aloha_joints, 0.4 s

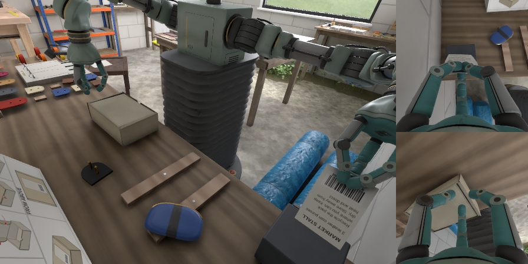R joints 113 14 -115 81 -92 89 0, 551 -54 921, 3 0 -100, -84 -54 -3, 30, tips 0 -23 147, 20 12 147, -20 11 147. L joints 116 100 -94 83 -105 81 -105, 420 685 994, 71 -4 -71, 31 -88 35, 0, tips 0 6 146, 6 -3 146, -7 -5 146. Torso joints 261. Base. Camera 768 664 1242, -59 -55 -59, -71 70 6
[2.031, 1.747, -1.647, 1.452, -1.828, 1.414, -1.825, 0.00, 0.000, 0.006, 0.146, 0.006, -0.003, 0.146, -0.007, -0.005, 0.146, 1.968, 0.241, -2.006, 1.418, -1.610, 1.554, 0.008, 0.21, 0.000, -0.023, 0.147, 0.020, 0.012, 0.147, -0.020, 0.011, 0.147, 0.261, 0.000, 0.000, 0.000]

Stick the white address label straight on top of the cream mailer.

[2.033, 1.769, -1.653, 1.640, -1.886, 1.393, -1.637, 0.00, 0.000, -0.003, 0.141, -0.004, 0.003, 0.140, 0.002, 0.001, 0.140, 1.969, 0.242, -2.006, 1.418, -1.610, 1.554, 0.007, 0.21, 0.000, -0.023, 0.147, 0.020, 0.012, 0.147, -0.020, 0.012, 0.147, 0.261, 0.000, 0.000, 0.000]
